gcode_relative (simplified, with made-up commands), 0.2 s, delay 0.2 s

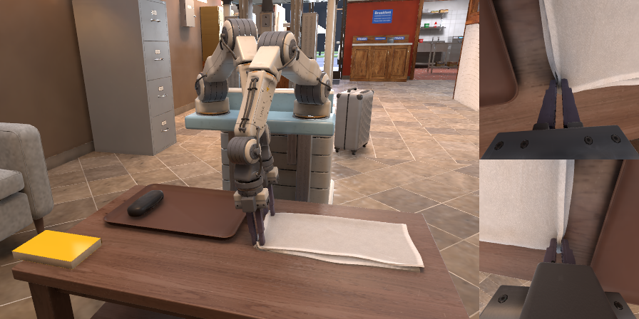R 588 99 19, -5 14 -99, -1 -99 -14, 8. L 753 104 17, 0 14 -99, 0 99 14, 8. Camera 1528 287 500, -91 -27 -31, -28 96 -2

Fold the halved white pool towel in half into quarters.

T1 G91 G1 X0.2 Y-13.2 Z23.1 A0.0 B0.0 C0.0 S5.2
T2 G91 G1 X0.2 Y-13.5 Z23.1 A0.0 B0.0 C0.0 S6.3
